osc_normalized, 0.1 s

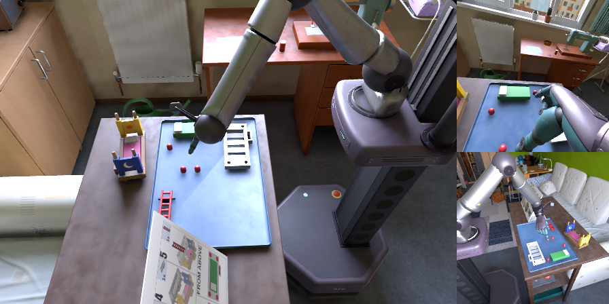R 555 3 121, 37 -15 -92, -40 -92 -2, 72, tips 15 -13 123, 15 105 124, 6 43 74, -10 40 66, -21 39 60. Base. Camera 478 681 872, -1 -63 -77, -100 2 -1

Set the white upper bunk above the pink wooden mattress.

[-0.064, -0.020, -0.028, 0.006, 0.014, -0.170, -0.50, 0.000, 0.000, 0.000, 0.000, 0.000, 0.000, 0.000, 0.000, 0.000, 0.000, 0.000, 0.000, 0.000, 0.000, 0.000, 0.000, 0.000, 0.000]
